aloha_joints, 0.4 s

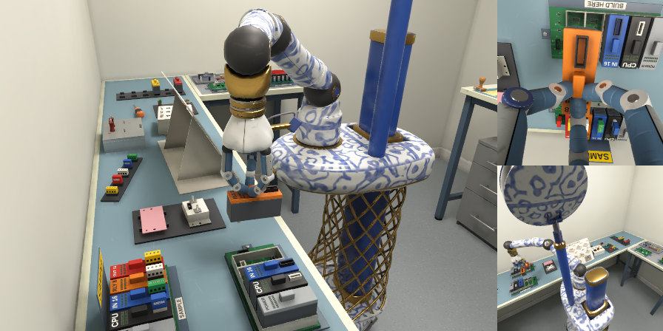R joints -29 53 52 53 -39 91 4, 433 446 219, -1 -3 -100, 45 89 -3, 4, tips 0 -15 145, 8 5 144, -6 1 144. Torso joints 581. Base. Camera 616 1037 578, -26 -85 -45, -96 30 0
[-0.502, 0.917, 0.912, 0.919, -0.676, 1.581, 0.073, 0.03, 0.000, -0.015, 0.145, 0.008, 0.005, 0.144, -0.006, 0.001, 0.144, 0.581, 0.000, 0.000, 0.000]

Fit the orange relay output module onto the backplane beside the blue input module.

[-0.527, 0.999, 0.884, 0.978, -0.678, 1.476, 0.079, 0.12, 0.000, 0.015, 0.123, -0.010, -0.020, 0.122, 0.006, -0.011, 0.134, 0.581, 0.000, 0.000, 0.000]
